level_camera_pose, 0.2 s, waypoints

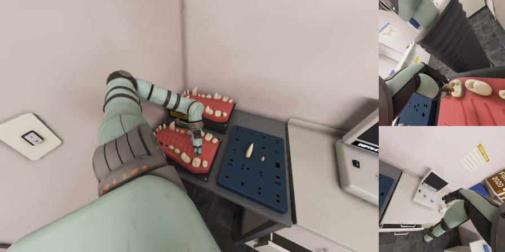R 463 -17 -2, 0 100 0, 85 0 52, 81, tips 13 -10 103, 18 89 104, 3 90 105. L 31 523 374, 1 100 0, -23 0 97, 8, tips 13 -28 105, 20 -49 106, 6 -49 106. Base. Head 58 44. Camera 608, 0 69 72, 100 0 0
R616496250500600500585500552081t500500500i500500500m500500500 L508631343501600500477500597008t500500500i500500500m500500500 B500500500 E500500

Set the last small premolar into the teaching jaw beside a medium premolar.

L498630349500600500493500600000t501490497i499505499m500504498
